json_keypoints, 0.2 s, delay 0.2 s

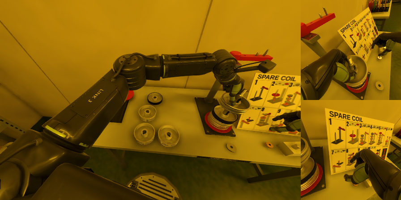R 477 -422 134, 27 31 -91, 88 -47 10, 29, tips 15 16 124, 15 77 126, 6 43 74, -10 41 66, -22 40 59. L 507 -244 197, -23 -37 -90, -84 54 0, 17, tips 15 -25 124, 14 -69 125, 7 -45 63, -10 -42 56, -22 -42 51. Base. Head 17 45. Camera 99 21 514, 67 21 -71, 30 -95 0
{"right": {"points": [444.9, -459.2, 243.8, 455.7, -410.9, 131.8, 498.6, -433.9, 136.6], "thumb": [15.0, 16.3, 124.5], "index": [14.9, 77.1, 125.6], "middle": [6.5, 43.3, 74.0], "ring": [-9.8, 40.6, 66.4], "little": [-21.8, 39.5, 59.1]}, "left": {"points": [534.6, -199.8, 304.9, 491.0, -234.2, 196.9, 522.2, -254.2, 197.0], "thumb": [15.0, -25.2, 124.1], "index": [14.4, -69.4, 125.1], "middle": [6.6, -45.2, 62.6], "ring": [-10.3, -42.0, 56.0], "little": [-21.8, -41.8, 50.5]}, "base": [0.0, 0.0, 0.000], "head": [0.302, 0.792]}

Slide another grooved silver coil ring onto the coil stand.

{"right": {"points": [445.0, -459.2, 243.8, 455.9, -411.0, 131.7, 498.5, -433.9, 136.6], "thumb": [15.3, 16.2, 124.4], "index": [14.9, 77.0, 125.6], "middle": [6.5, 43.4, 73.2], "ring": [-9.8, 40.6, 66.6], "little": [-21.6, 39.5, 59.2]}, "left": {"points": [535.4, -199.7, 250.2, 498.2, -238.3, 142.2, 516.9, -250.3, 142.4], "thumb": [16.6, -46.8, 118.1], "index": [17.4, -50.6, 119.9], "middle": [6.6, -44.4, 63.2], "ring": [-10.5, -42.2, 55.8], "little": [-21.4, -41.8, 50.4]}, "base": [0.1, -0.2, 0.000]}
